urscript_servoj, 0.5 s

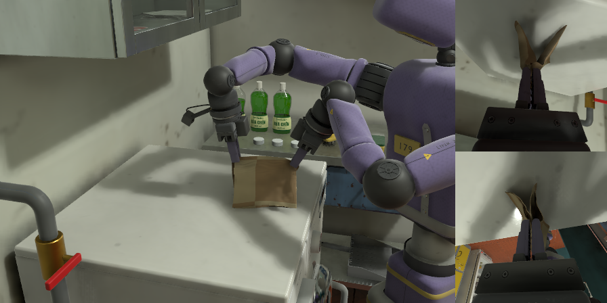R joints 122 60 -118 92 109 -94 -109, 354 -276 965, -19 2 -98, -67 -73 12, 2. L joints 72 -12 -71 108 52 -97 61, 253 -185 964, 21 -44 -87, 71 68 -17, 2. Torso joints 326. Camera 813 580 1358, -42 -83 -37, -89 46 -2
servoj([2.1336, 1.0426, -2.0658, 1.6020, 1.8959, -1.6339, -1.8986]) # right
rq_move(246) # right
servoj([1.2650, -0.2060, -1.2397, 1.8825, 0.9043, -1.6971, 1.0582]) # left
rq_move(248) # left
set_torso([0.326])

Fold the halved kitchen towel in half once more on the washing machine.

servoj([2.2261, 1.2023, -2.0972, 1.6896, 1.8154, -1.7666, -1.9620]) # right
rq_move(255) # right
servoj([1.3319, -0.3542, -1.2890, 1.7683, 0.9494, -1.6008, 1.1690]) # left
rq_move(252) # left
